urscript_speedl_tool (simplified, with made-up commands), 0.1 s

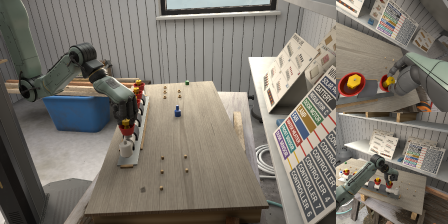R -175 414 796, 1 100 0, 86 -1 -51, 6, tips 10 38 149, 30 73 151, 8 54 83, -14 50 75. Base. Camera 1264, -3 44 90, 100 7 0

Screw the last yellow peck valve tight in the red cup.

speedl(in_tool([0.000, 0.000, 0.000, 0.00, 0.00, 0.00]), a=5)
rq_move(255)
set_thumb([0.014, -0.001, -0.005])
set_index([-0.018, 0.004, 0.001])
set_middle([0.000, 0.000, 0.000])
set_ring([0.000, 0.000, 0.000])
set_base([0.000, 0.000, 0.00])
